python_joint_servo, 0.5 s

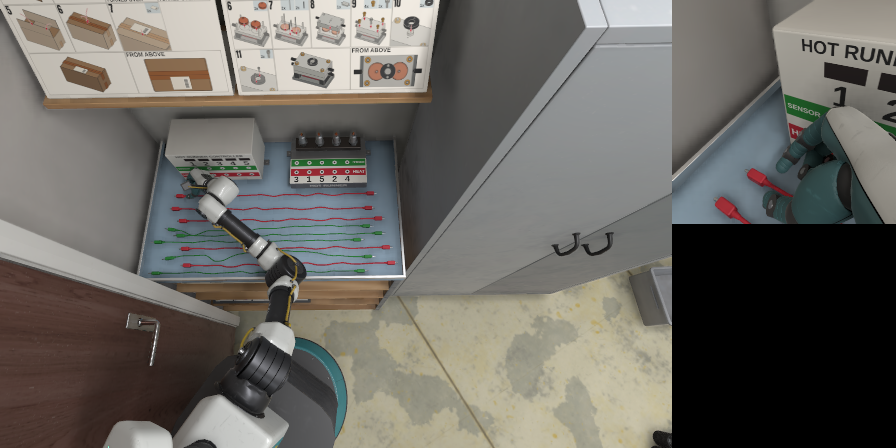R joints 26 39 85 43 -56 51, 615 -449 969, 44 52 -73, 76 -65 0, 10, tips 15 29 124, 15 64 125, 6 44 75, -10 40 66, -21 39 60. Torso joints 354. Base. Camera -114 -293 2094, 20 -28 -94, -83 -56 -1
arm.servo_j([0.456, 0.686, 1.488, 0.750, -0.979, 0.894])
arm.gripper.move(0.010)
arm.move_thumb(0.015, 0.029, 0.124)
arm.move_index(0.015, 0.064, 0.125)
arm.move_middle(0.006, 0.044, 0.075)
arm.move_ring(-0.010, 0.040, 0.066)
arm.move_little(-0.021, 0.039, 0.060)
torso.move(0.354)
base.move(0.000, 0.000, 0.000)

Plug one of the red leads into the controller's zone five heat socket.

arm.servo_j([0.489, 0.628, 1.401, 0.693, -0.936, 0.895])
arm.move_index(0.015, 0.064, 0.126)
arm.move_ring(-0.010, 0.040, 0.067)
arm.move_little(-0.020, 0.039, 0.060)
